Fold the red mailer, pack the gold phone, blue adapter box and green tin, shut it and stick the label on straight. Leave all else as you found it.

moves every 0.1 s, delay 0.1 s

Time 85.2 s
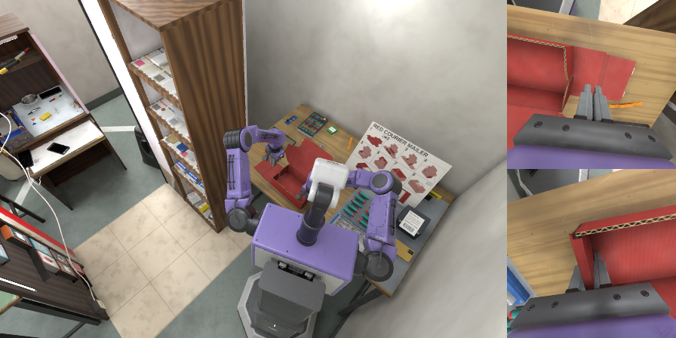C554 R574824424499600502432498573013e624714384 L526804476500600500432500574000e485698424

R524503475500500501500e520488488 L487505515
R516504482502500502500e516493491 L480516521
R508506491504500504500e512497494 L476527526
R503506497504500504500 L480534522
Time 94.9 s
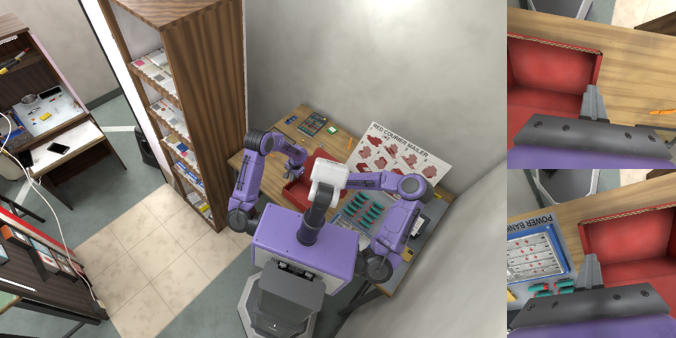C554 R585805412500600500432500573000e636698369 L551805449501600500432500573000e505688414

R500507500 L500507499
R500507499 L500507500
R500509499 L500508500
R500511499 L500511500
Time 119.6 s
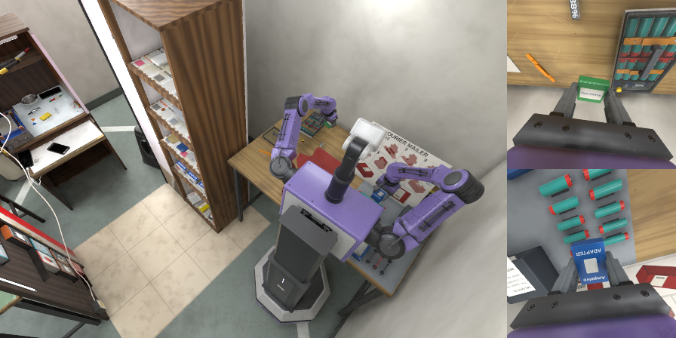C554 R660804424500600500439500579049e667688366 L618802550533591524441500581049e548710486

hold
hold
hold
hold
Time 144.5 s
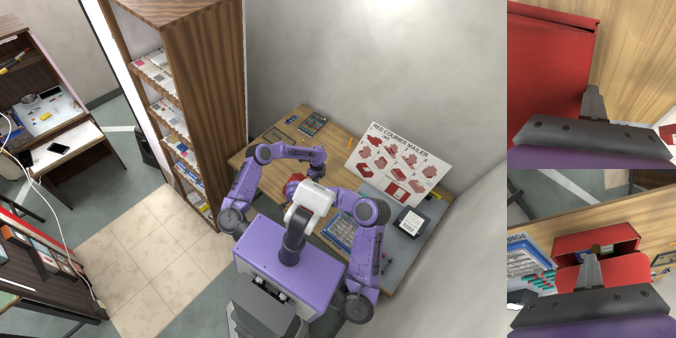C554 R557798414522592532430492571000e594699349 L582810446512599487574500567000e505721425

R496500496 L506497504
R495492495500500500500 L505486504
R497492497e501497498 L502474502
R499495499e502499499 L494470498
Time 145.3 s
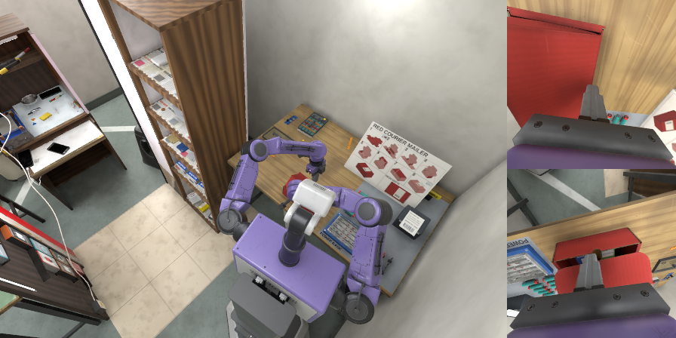C554 R555796413520593530431492572000e595698348 L579798444512598487574500567000e501713424

R503504503499500501500 L487502491
R507510507496500504500 L494506496
R511516510494500507500 L498505498
R513521512493500508500e523527508 L499504500
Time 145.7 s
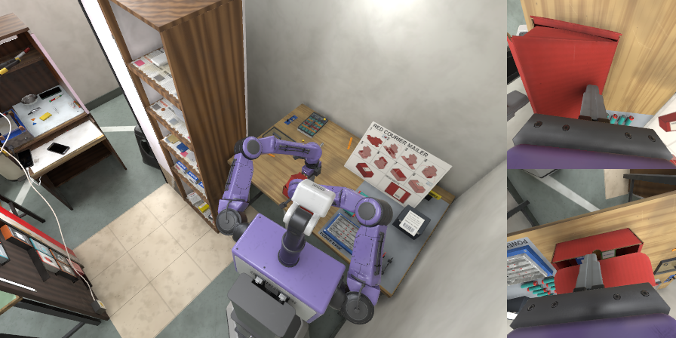C554 R557798414518594528431492572000e596700349 L574798441512598487574500567000e494710425

R512522510493500508500 L499504500
R508517507 L498506499
R504509504 L497508498
R499503500 L496511497
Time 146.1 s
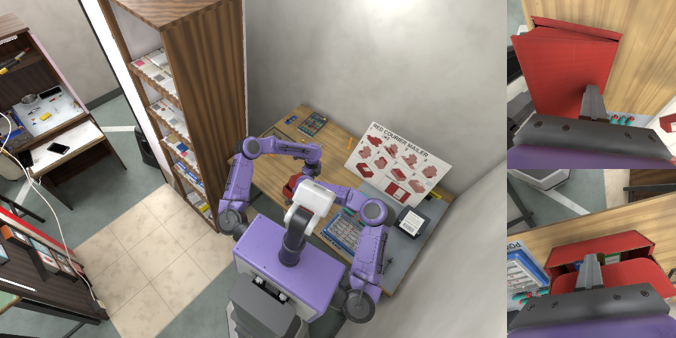C554 R560805417510597521431491572000e603708352 L573799441512599487574500567000e494710425

R496500497 L496512497
R494498494 L496512498
R493497494 L498509499
R494498495 L499507500
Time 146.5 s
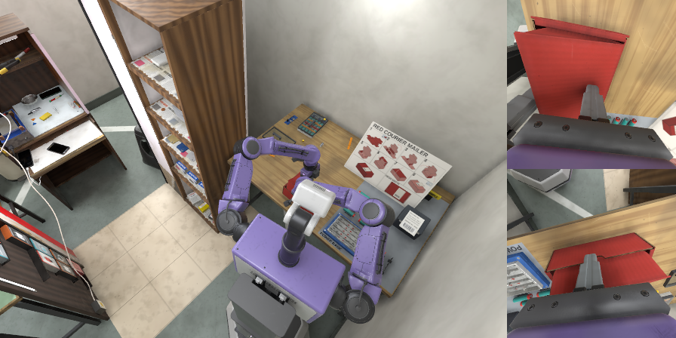C554 R558805416510597521432491572000e602708352 L572801440512598487574500567000e493711425

hold
hold
hold
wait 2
R500500501
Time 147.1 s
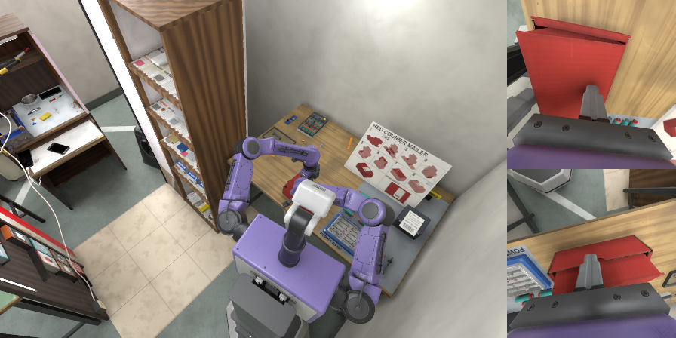C554 R557804414510597521431491572000e601707352 L572802440512599487574500567000e493711425

R501500502
hold
hold
hold
R502496487500499500500 L500503504500499500500
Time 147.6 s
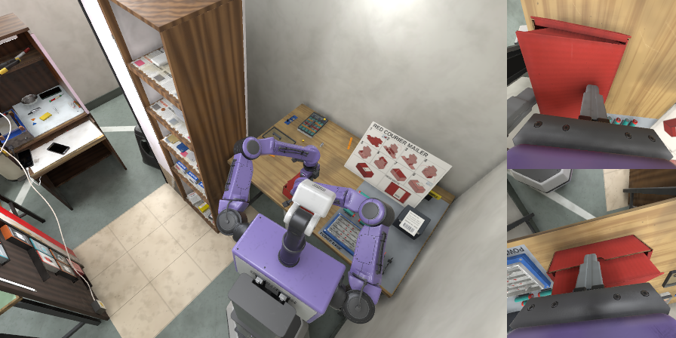C554 R557804415510597521431491572000e602707352 L572802440512599487574500567000e493711425

R507491473e514483486 L500500506500498500500
R518488460501499499500e521474476 L497493505
R531487456502499497510e525471470 L495485498501499500500
R539487457503501496506e523470466 L488482490503498503500
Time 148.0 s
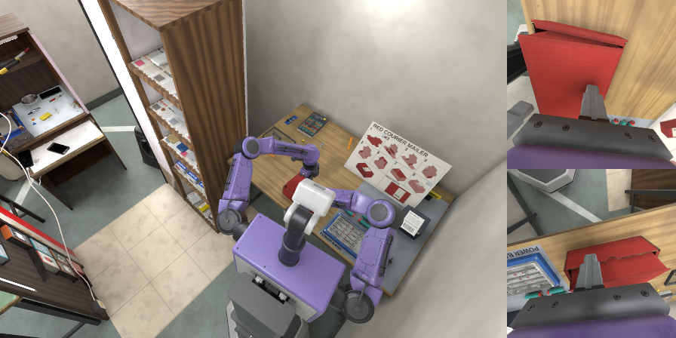C554 R561801405510597522431491571003e606702347 L572801441512598487573500569000e493711425

R542486462505504495500e521472465 L481485484506495506500
R545485476507509495500 L476490482506492507500
R549484490508513495508 L476495482505491507500
R551483501509516495500 L479505484503490505500
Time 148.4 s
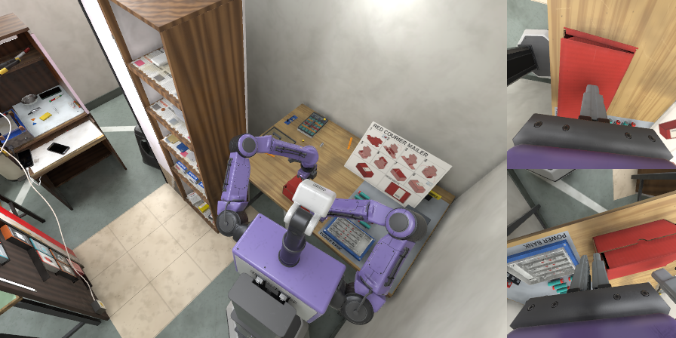C554 R577796393517594528435489575010e613691335 L565795436506600494568500573000e490703422

R551482504509518494511e504484477 L483515486501491503500
R551482504509518494500 L489524489500493501500
R549483503509517494500 L493527493
R533489501507511496500 L496524496
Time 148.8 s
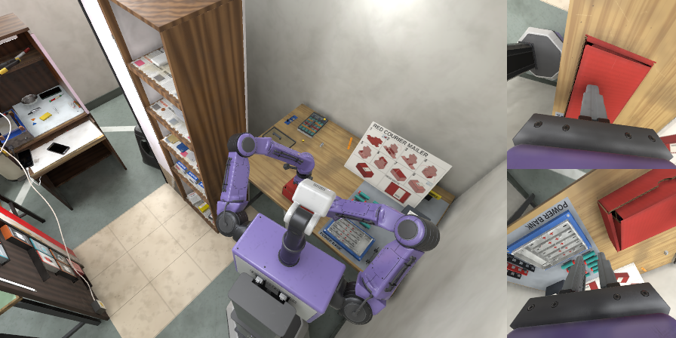C554 R597789394532588534454483587026e615684324 L559802431503600497560501580000e489699420

R516494500 L498517498
L499511499e501507504
hold
L500494501
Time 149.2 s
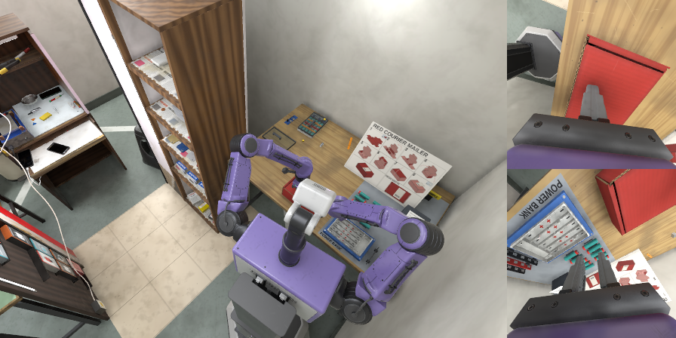C554 R601787394535587536457481588026e615683322 L559807430503600497560501580000e491701421

L502481504
L504475516500495501500
R500500500 L506478529501489501500
L507483541501484502500
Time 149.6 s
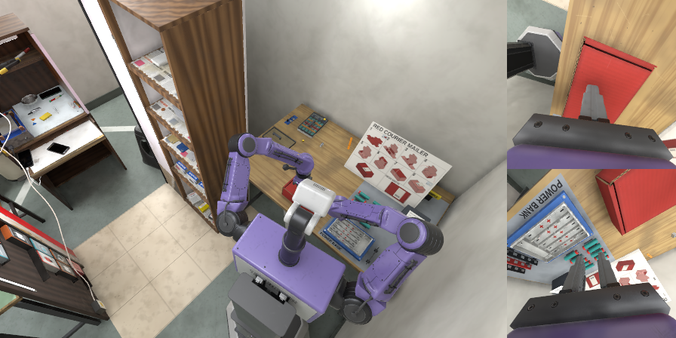C554 R601787394535587536457481588026e615683322 L560800435503600497555501584000e489700420

L507487546502481502500
L506489547502481502500
L505489543502482502500
L504492529501488501500
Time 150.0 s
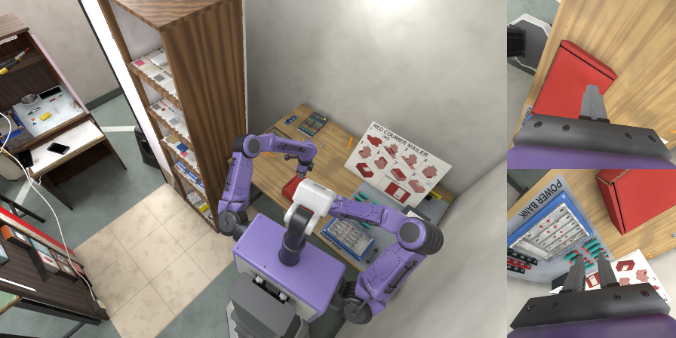C554 R601787395535587536457481588026e615683322 L562796450501600499537501593000e493701420

L502495516501494501500
hold
hold
hold
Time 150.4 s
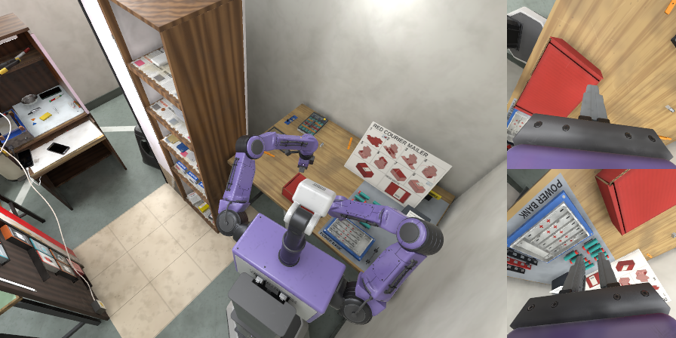C554 R601787394535587536457481588026e615683322 L562794456500600500529500596000e496702420

hold
hold
hold
R500500499
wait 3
R500501499499501500500
R501506495498502503500
R504514489495504507500e503502500
R507524482492508513500e503501498
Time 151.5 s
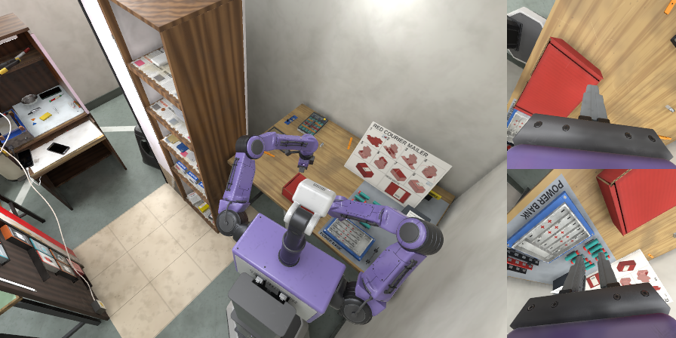C554 R601788394534587534458482589026e615683322 L562794456500600500529500596000e496702420

R510530477491512519500e502500498
R512532476493516524500e504501497
R517530481498520527500e505500496
R526525489505525526500e506501495
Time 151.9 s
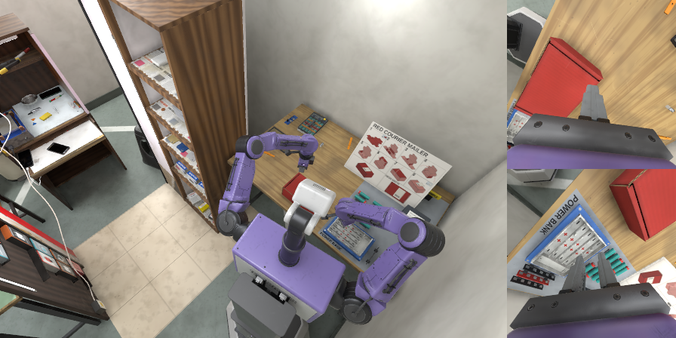C554 R605798386519596522474483595026e616684322 L562794456500600500529500596000e496702420

R540518499513529523500e507501494
R559509505519533516500e507501493
R580501506523535506500
R597493501524536497500e504499493
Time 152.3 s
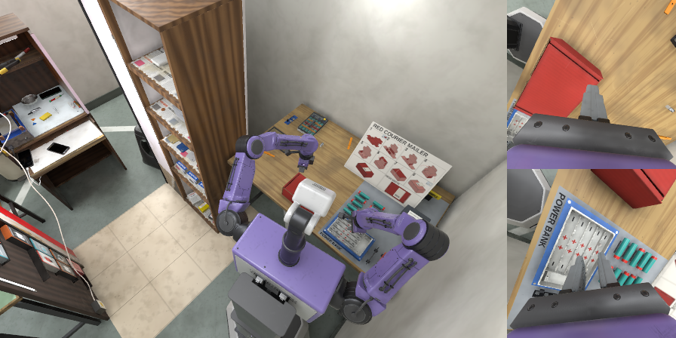C554 R618806384498595531515469594026e619684320 L562794456500600500529500596000e496702420

R605487490523535489500e503499494
R604482479519533484500e501498495
R593480471514529482500e500498497
R574481470509523484500e499498499
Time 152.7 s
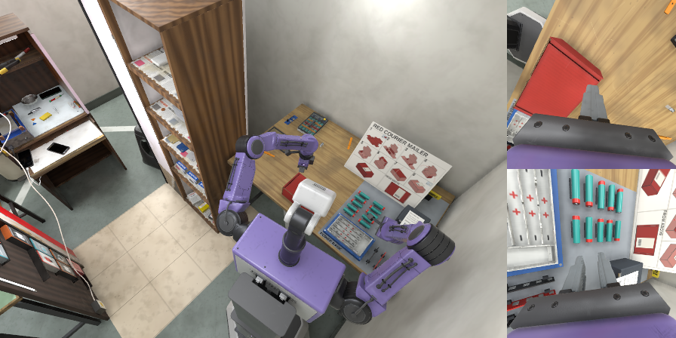C554 R654802382525582552547443567026e621684317 L563794456500600500529500596000e496702420

R550486476505516488500e498499501 Le498502502
R526492487502509493500e497500502
hold
hold
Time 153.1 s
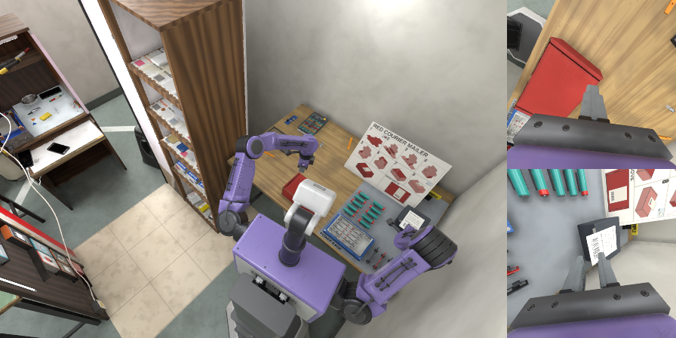C554 R675797372549571550551430550026e621684315 L562794456499600500529500596000e496703421

hold
R499500500
hold
hold
R504509504504500496500
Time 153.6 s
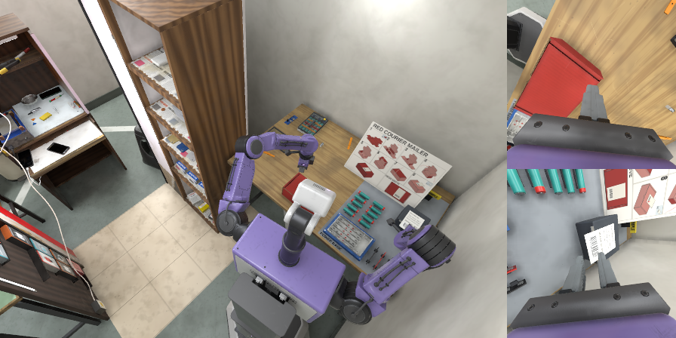C554 R676797372550571550550430550026e621684316 L562794456500600500529500596000e495703421

R508518508507500493500
R512522511506500494500
R513519513
R514515514
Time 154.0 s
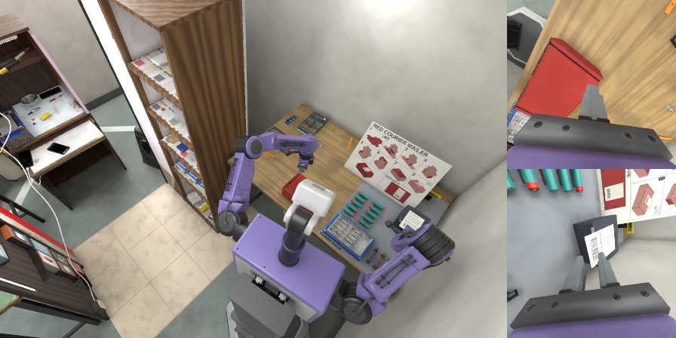C554 R678802375554565554546424546026e625689319 L562794456500600500529500596000e495703421

R512512513
R508508509
hold
hold
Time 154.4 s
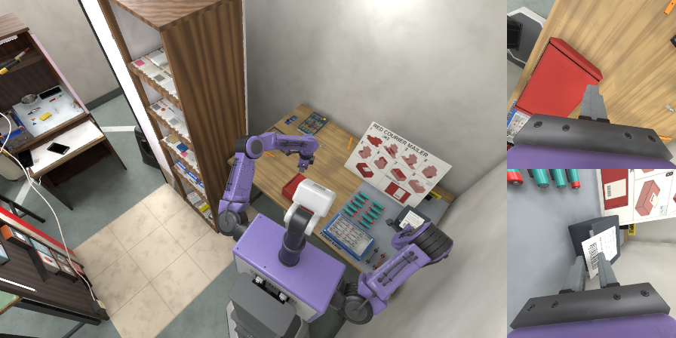C554 R683806379554564554545423545026e629695323 L562794456500600500529500596000e495703421

hold
R500499499500500500487
hold
hold
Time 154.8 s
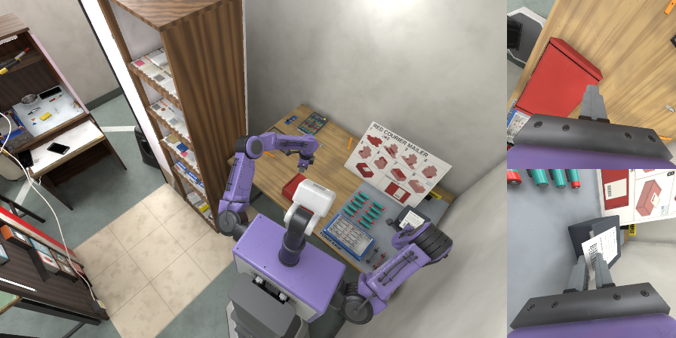C554 R683807379554564554545423545013e629695323 L562794456500600500529500596000e495703421

hold
R500500500500500500487
hold
hold
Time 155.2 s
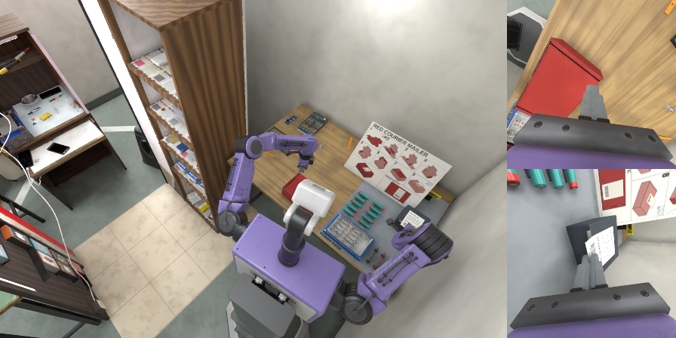C554 R683804379555562555544422544003e629695322 L562794455500600500529500596000e496703421

hold
R499507500
R498502499
R498495498
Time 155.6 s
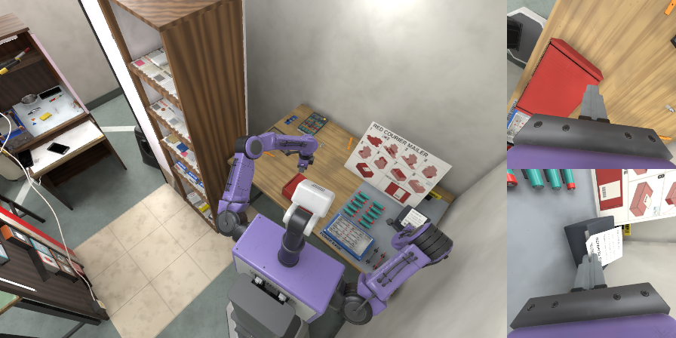C554 R683804380556562555544421543002e628694322 L562794456500600500529500596000e496703421

R496488496
R494480495
R497469497
R498465497
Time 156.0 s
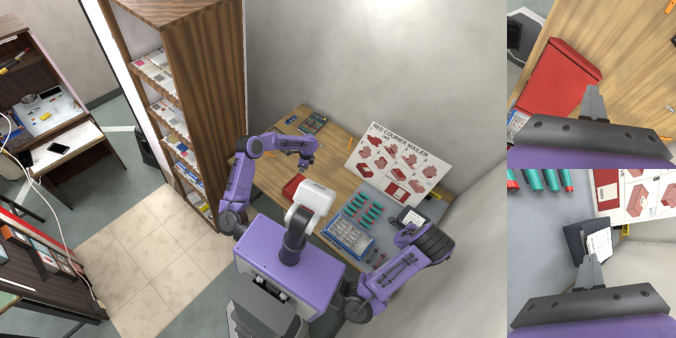C554 R682798379555564554545423545000e626690320 L563794456499600500529500596000e495703421

R499466498
R499472499
R499483500
R500493500
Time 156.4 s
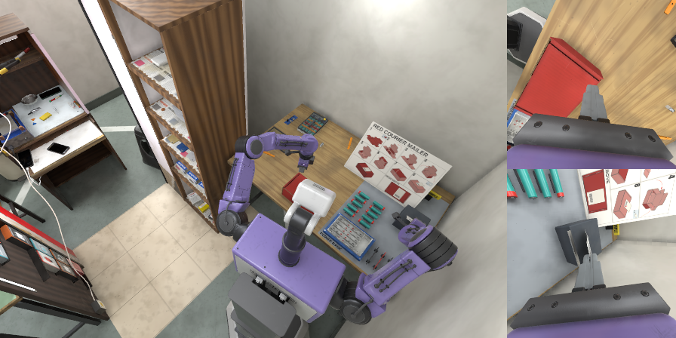C554 R681786378554564554545423545000e620682313 L562794456500600500529500596000e496703421

hold
hold
R500500500
hold
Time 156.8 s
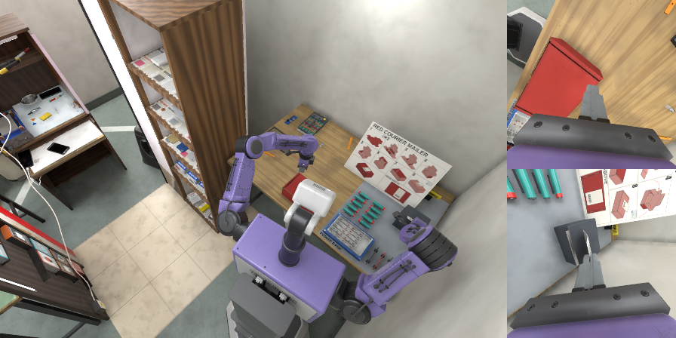C554 R682786378554564554545423545000e620682313 L562794456500600500529500596000e495703421

hold
hold
hold
Re508501492
Re516504482
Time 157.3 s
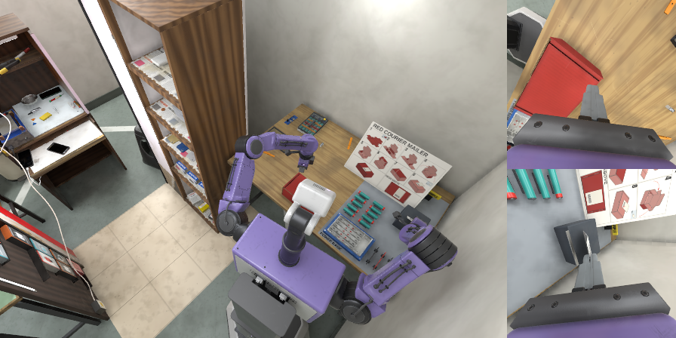C554 R681786378554564554545423545000e619681313 L562794456500600500529500596000e495703421

Re522506474
Re523509471
Re523512470
Re524515469
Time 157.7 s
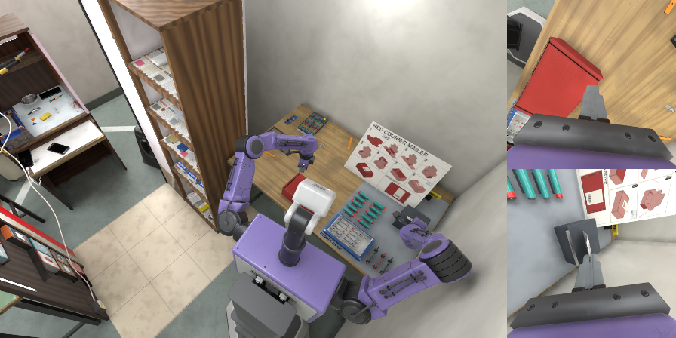C554 R682786378554564554546423545000e626683306 L563794456500600500529500596000e496703421

Re524518468 L500500500
hold
hold
hold
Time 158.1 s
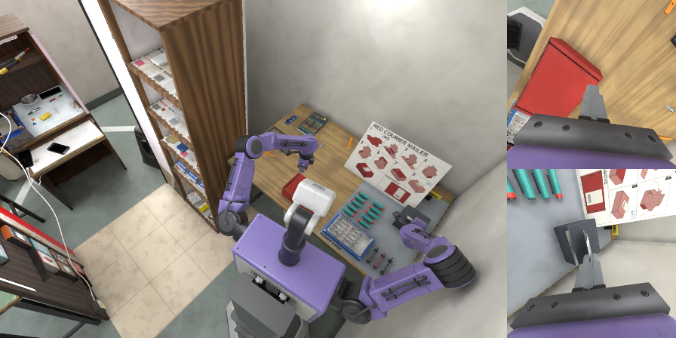C554 R681786378554564554545423546000e628684302 L562794456500600500529500596000e496703421

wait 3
R499498504
R496496513500498500500e497499508
R491493526500497500500e495500514
R485491537500496500500e493500519
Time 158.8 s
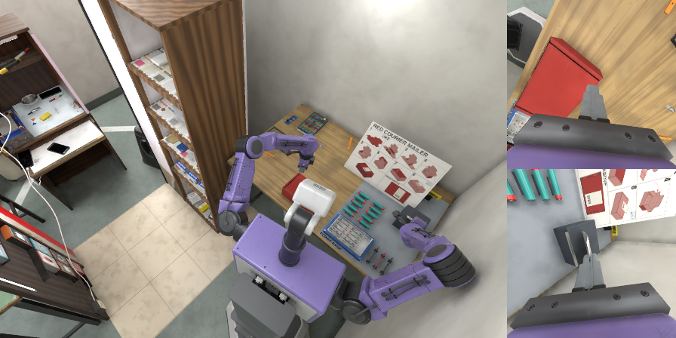C554 R681785381554564555545423546000e627684305 L563794456500600500529500596000e496703421

R477490546500495500500e490500524
R470490552500494500500e488501527
R462490556500494500500e488503528
R451491560500495500500e491507528
